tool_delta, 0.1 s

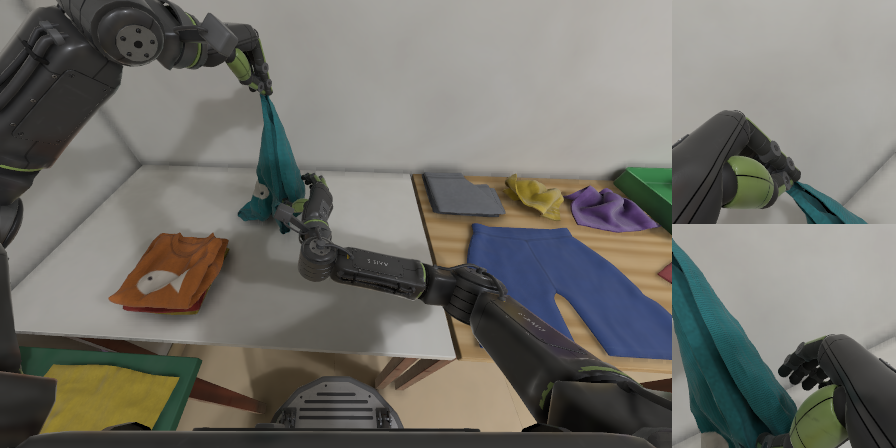R -97 379 447, -63 33 71, 63 -32 71, 60, tips 15 9 124, 21 84 125, 4 84 125, -13 85 122, -27 87 109. L -133 157 472, 20 88 44, -34 48 -81, 0, tips 12 -48 123, 21 -48 125, 1 -52 126, -13 -47 122, -28 -49 109. Base. Camera 1297, 0 75 66, 100 0 0

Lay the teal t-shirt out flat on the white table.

R494500501500500500499t500500500i500499500m500501500r500500500l500500500 L500500500500500500501t509469481i497521489m504512493r500499500l500499500 B500500500
